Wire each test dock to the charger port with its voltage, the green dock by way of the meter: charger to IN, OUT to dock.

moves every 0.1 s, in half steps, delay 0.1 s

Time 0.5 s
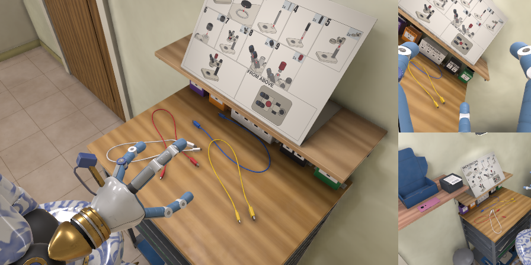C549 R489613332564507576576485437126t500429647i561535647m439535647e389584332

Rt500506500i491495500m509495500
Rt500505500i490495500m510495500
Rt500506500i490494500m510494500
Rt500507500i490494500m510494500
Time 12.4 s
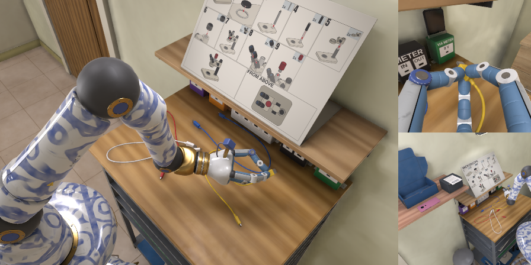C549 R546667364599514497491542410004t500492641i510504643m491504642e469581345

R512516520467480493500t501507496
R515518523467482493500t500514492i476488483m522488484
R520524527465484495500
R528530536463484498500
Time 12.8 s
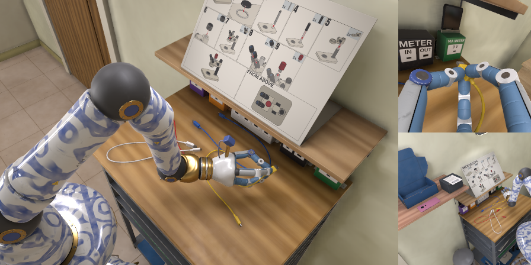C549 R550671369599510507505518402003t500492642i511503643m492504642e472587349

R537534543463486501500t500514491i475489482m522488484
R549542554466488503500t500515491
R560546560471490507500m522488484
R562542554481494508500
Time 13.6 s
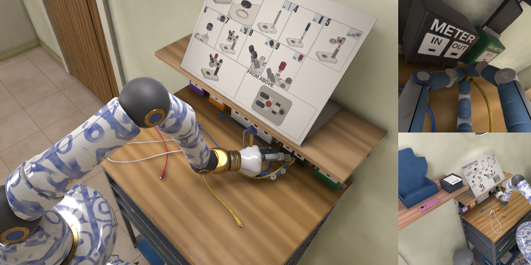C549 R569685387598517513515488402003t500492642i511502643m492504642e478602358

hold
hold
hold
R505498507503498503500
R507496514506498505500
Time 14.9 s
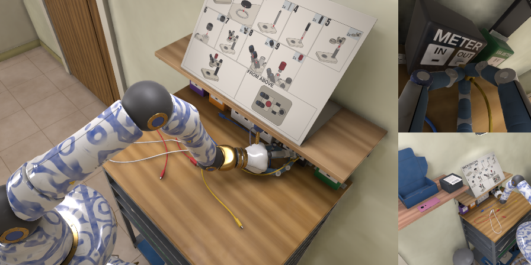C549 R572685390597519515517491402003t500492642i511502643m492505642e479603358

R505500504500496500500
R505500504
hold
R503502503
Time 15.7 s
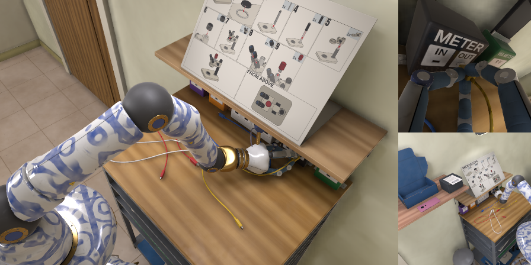C549 R573685390597519517519491402002t500493642i511502643m493505642e479603357

R509504505
R511506506500496500500
R512506510502496501500
R514508511502496504500t500513492i473490481m521486484
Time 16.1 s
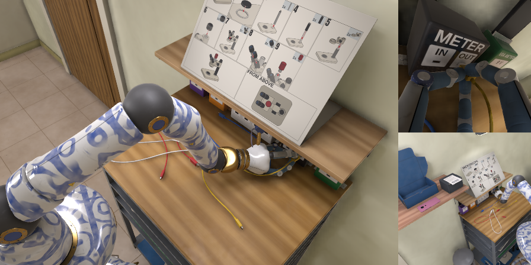C549 R573685391596519519521492403002t500493642i511502643m493505642e480604356

R514508514502494504500i474489482
R517508517505494504500
R519508518
R517508517500494503500
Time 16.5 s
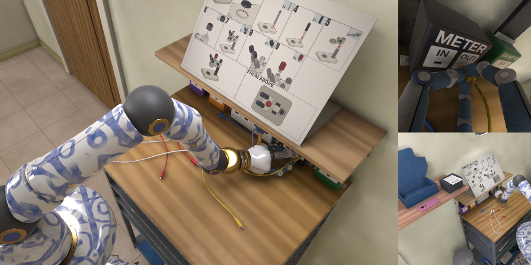C549 R573686391595520522523495403002t500494642i511503643m493505642e481604355

R516508516
hold
hold
R505502504
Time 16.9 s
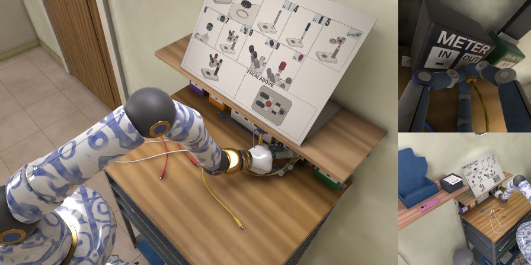C549 R574686392595520523525495403002t500495641i512502644m492505642e481604355

R497498497t500509494i479491487m517489488
R497498500497498503500t500503498i492497496m506496497
R497498503495500506500t500500499i500501500m500501500
R499498504494500508500t500500499i501501500m500501500
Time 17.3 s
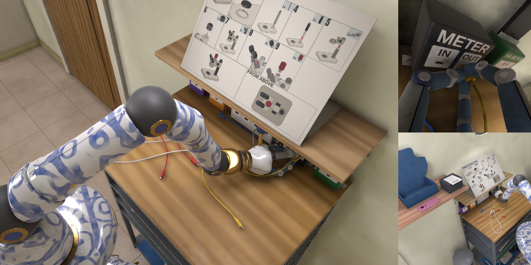C549 R574686392595522524526494404004t500493642i512502644m491505643e480602354

R501498506494498508500t500499500i502501500m500501500
R501498506495498506500m500500499
R499498504496500505500
R496498502
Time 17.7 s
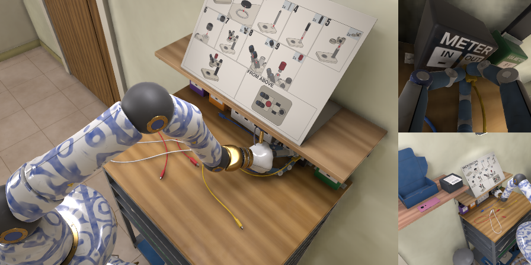C549 R573686392593527523526491404008t500492642i514504644m489508644e479600355

R493498499m502498499
R484496500i499500500m503498498
R474494500m503498498
R458486494
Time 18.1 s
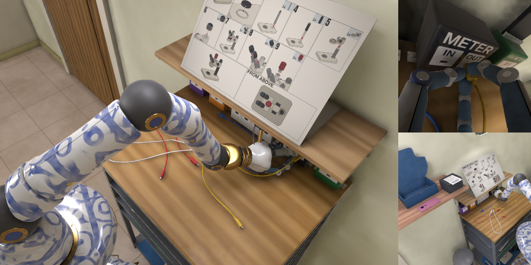C549 R571686392593528523526491404008t500492642i514504644m489507643e478598355

R442482489t500497501i500501500m501500500
R427484484t500493503i502503501m497502503
R423490480t500492504i503504502m495503504
R446482481512502495500t500493503i503504502m494503503
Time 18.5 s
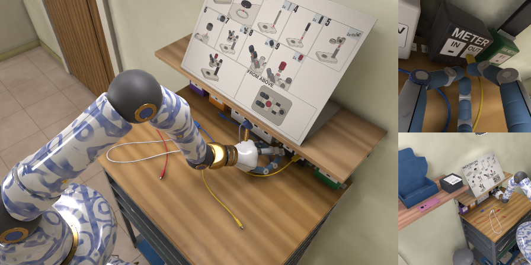C549 R558683390593528523526491404011t500488644i514506645m489507644e473591354

R471472484529506490500
R486468486535506490500t500497501m497501501
R486466486535506490500
R481466485536508491500i500501500
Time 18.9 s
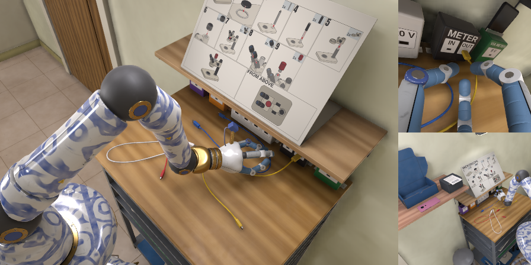C549 R551677387595518524523508403021t500482646i516509646m484509646e473589351

R481468482538508492500
R481470482536510494500
R480470481535512495500
R477470481535512495500
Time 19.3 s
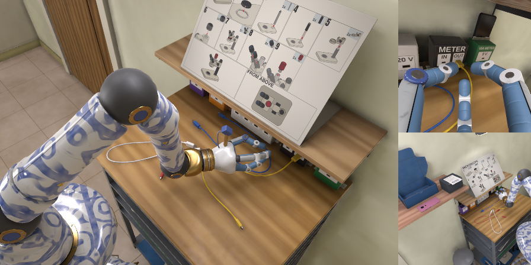C549 R547670383597507521518533407021t500481647i516509646m484509646e474588348

R475472480534514497500
R474476478534516500500
R474480478530518501500
R485488487517512501500
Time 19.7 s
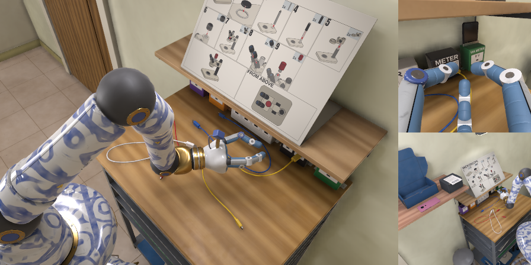C549 R542664378599502512509556417022t500481647i516509646m484509646e473586346

R495494496
R500498500
hold
R498500499503502500500
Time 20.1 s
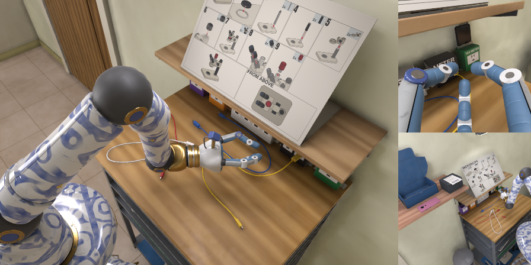C549 R540663377600502509506559420022t500481647i516509646m484509646e472585346

R490494490512510502500
R480488481523520503500
R472486477527524504500
R472490477525526505500
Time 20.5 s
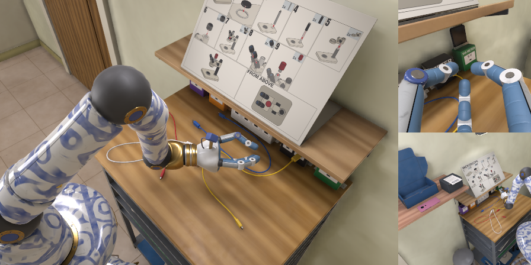C549 R537662374600503500498568427022t500481647i516509646m484509646e471584345

R476494475523528506500
R478496477523530506500
R478498477523530506500
R478502477521530507500
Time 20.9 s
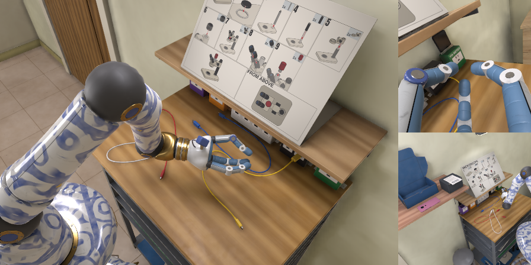C549 R532661368598509481481580443022t500481647i516509646m484509646e469582345

R481506476521532507500
R482508478522532505500
R482510478522530505500
R482512478523530506500
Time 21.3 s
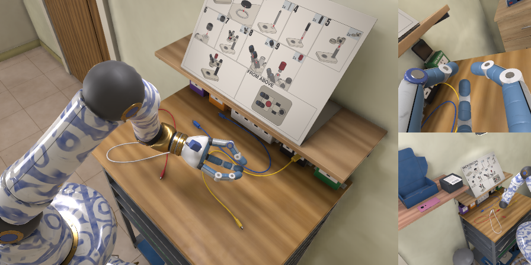C549 R528662363591518462467587462022t500481647i516509646m484509646e470582344

R485514477523530506500
R488516477522530505500t500497500i503502500m497502500
R488518477523528506500t500491500i508504500m492504500
R489520478525528505500t500489500i509505500m491505500
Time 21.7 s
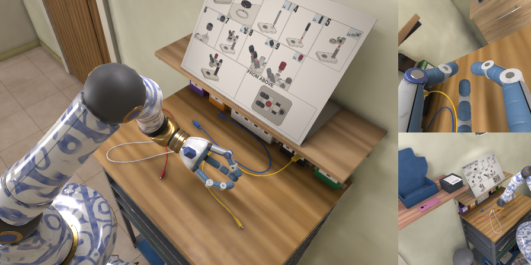C549 R524666358580529447458590485025t500479647i518510646m482510646e471582342

R491520477525528505500
R491522480525528505500
R492524478527526504500
R494526479527526504500i501501500m499501500
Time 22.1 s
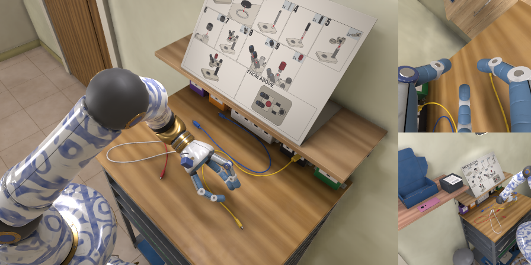C549 R522671353567542439455589511043t500470647i525514646m475514646e472582339

R495528481527526504500
R498528483527526504500
R500528484527526504500
R499528486526524506500
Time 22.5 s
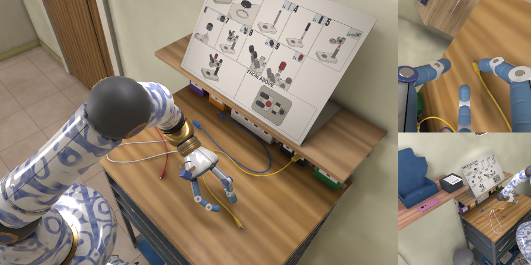C549 R521678349554556438457582537045t500470647i526515646m474515646e474583333

R499522492522520505500
R500516497516516503500
hold
R500502500
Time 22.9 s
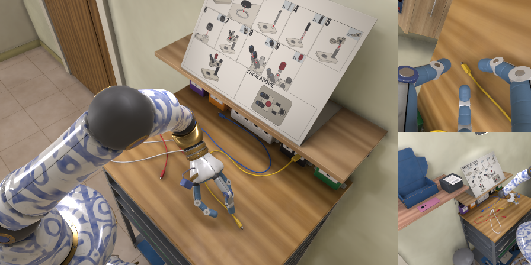C549 R520682347544566440461575554045t500470647i526515646m474515646e475583330

hold
hold
R511506496502502501500t500503500i498499500m502499500e509510492
R521512494502504501500t500508500i493496500m507496500e515518491
R529518490500506500500t500512500i490494500m510494500e519522495
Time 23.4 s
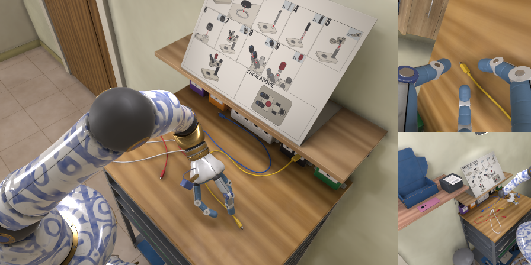C549 R522683347543567440461574555042t500471647i525515646m475515646e476585329

R532520490500508500500t500501500i499499500m502499500
R529524490500508500500t500506498i492495497m508495497
R523526491500508500500t500504500i497498500m503498500
R512524495500506500500t500505499i495497499m505497499
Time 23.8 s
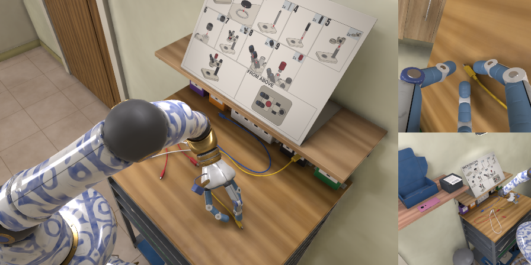C549 R528688345539567437464574557024t500480646i517510645m483510645e481591330

R505522497t500508496i490494495m510494495
R503518500t500499501i501501501m499501501
R500512500t500503500i497498499m503498499
Rt500506498i493496497m507496497
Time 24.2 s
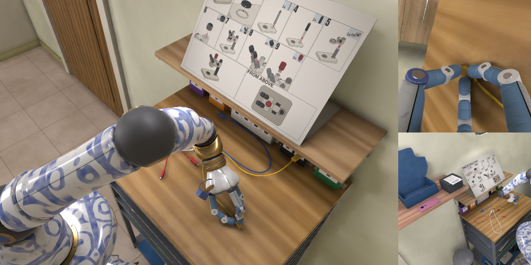C549 R529692344538567436465574557014t500484645i512507644m488507644e482594331

R500500500t500510496i488493494m512493494
Rt500495502i505503503m495503503
R500500500t500498504
hold
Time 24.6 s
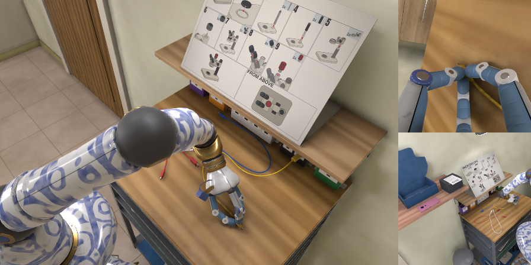C549 R529693344538567436465574557010t500488645i512505645m488505645e482594331

Rt500503501
Rt500505500
Rt500505500
Rt500505500
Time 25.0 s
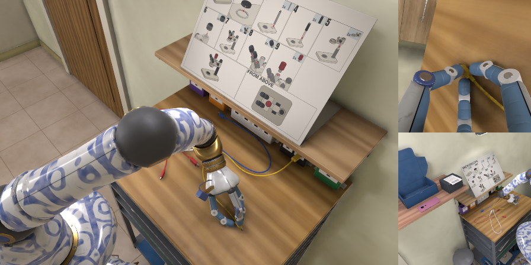C549 R529693344538567436465574557012t500491647i515508646m486508646e482594331

Rt500503499i496498499m504498499
Rt500505497i492496497m508496497
hold
Rt500504498i495497498
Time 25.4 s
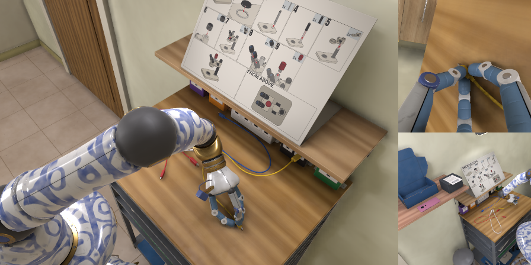C549 R529693344538567436465574557004t500495646i511506645m489506645e482594331

Rt500504498i495497498m505497498
Rt500505497i494497497m506497497
R499502502t500506496i493496496m507496496
Rt500507496i492496495m508495495
Rt500508496i491495495m509495495
R499502502t500509496i490495495m510495495
Rt500510495i489495494m511494494
R499504502t500510494i489494493m512494493
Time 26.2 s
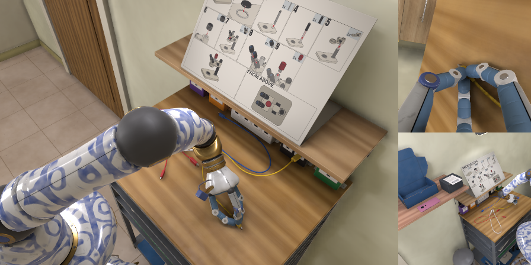C549 R529693344538567436465574557001t500495646i509504645m490504645e483594331

Rt500511493i488494492m513493492
Rt500512493i487493492m514493492
Rt500513493i486493492m515493491
hold
R499500502
R499494502
R499484502
R499472504i485492490m515492490
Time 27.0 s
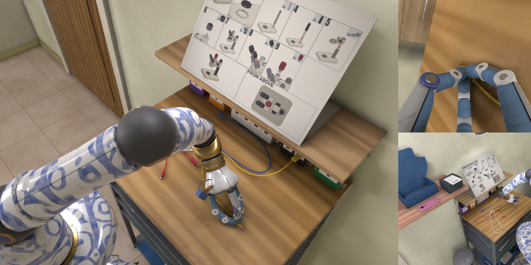C549 R529692345538567436465574557000t500497645i509505645m491504645e482593331

R499472504
hold
R500496500
hold
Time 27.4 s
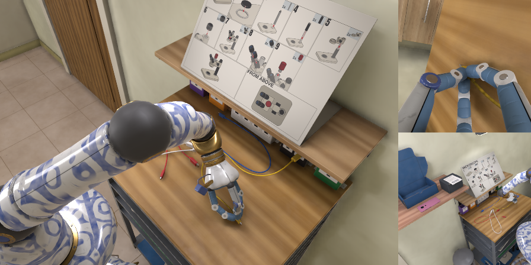C549 R529688345538567437465574557000t500497645i509505645m491504645e480591331

hold
R502490501496492505500
R504480501494482508500
R508470499490474512500
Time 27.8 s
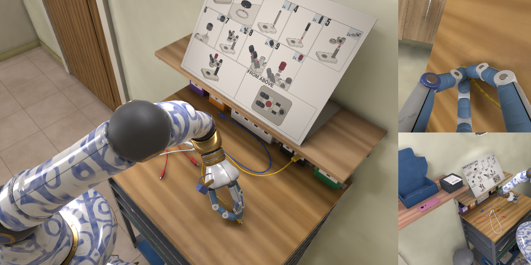C549 R529686345540567437460574553000t500497645i509505645m491504645e479589330

R514466499487470513500e487480484
R517466498486466514500
R520468498484466513500
R520470498484466510500
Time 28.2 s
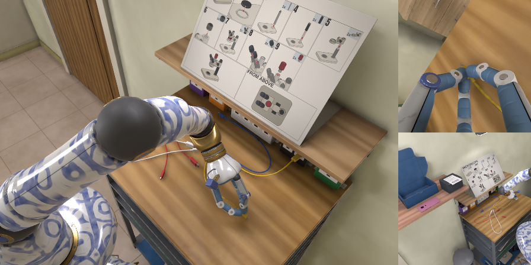C549 R533679345548565441442574534000t500497645i509505645m491504645e476585327

R521472499484466510500
R521472497482464509500
R521476497484464507500
R519478495483466504500
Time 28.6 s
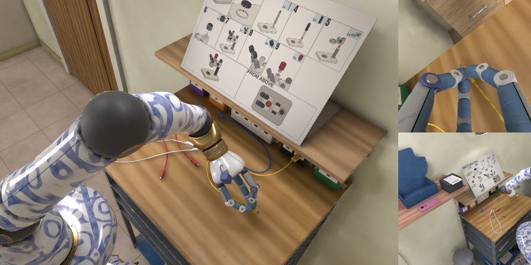C549 R537673345558561447431572508000t500497645i509505645m491504645e473580325

R519478495483466502500
R518482497483464502500
R519482495482464500500
R519484495481464498500e487488481
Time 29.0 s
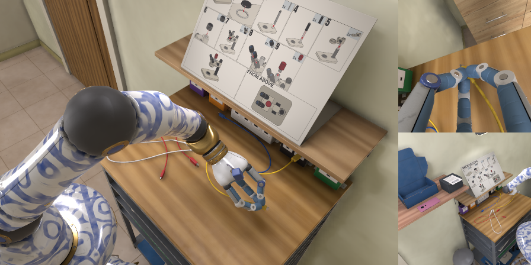C549 R542669344570556455432570480000t500497645i509505645m491504645e469577323

R519486495483466496500
R519488495483466496500
R520490498482466493500
R518490497482466490500t500511493i485491489m515494490
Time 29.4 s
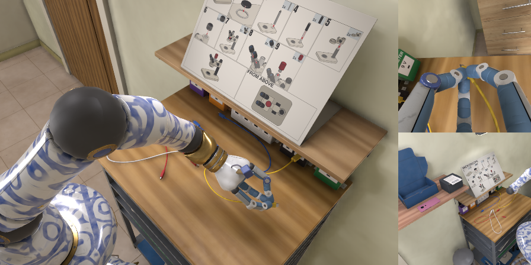C549 R546666344581548467442568455000t500497645i509505645m491504645e466575320

R518492497482466490500
R520494498480468489500
R521496499480468486500
R521498499480468486500
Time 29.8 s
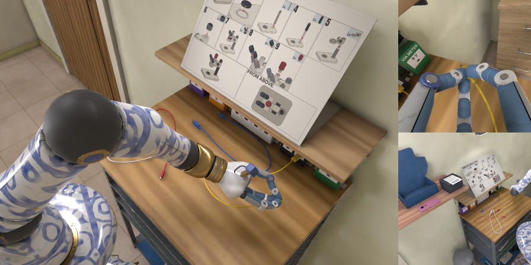C549 R551665344591537482460563433000t500497645i509505644m491504644e466575317

R520500501480470486500
R522502502480470483500
R523504503478470482500
R525506505477472484500
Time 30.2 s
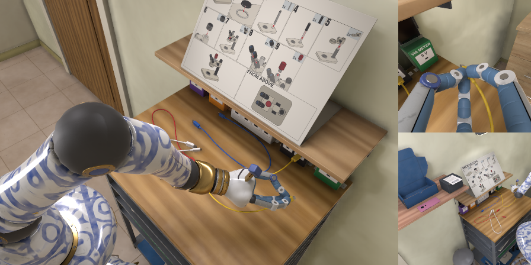C549 R556665345597526497483554418000t500497645i509505644m491504644e470578314

R526506509477472484500
R531510513476474482500
R533514514476474482500
R536518522474476484500
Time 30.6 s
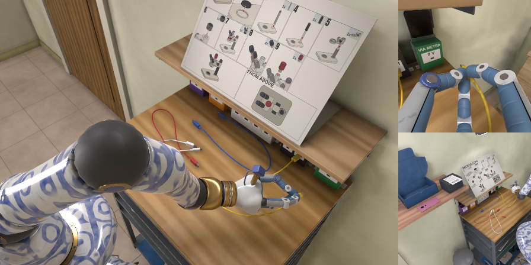C549 R562667348598515513506539408000t500497645i509505644m491504644e476585313

R541524526471478484500
R546530535470478486500
R552536543469478487500
R558542553469482490500
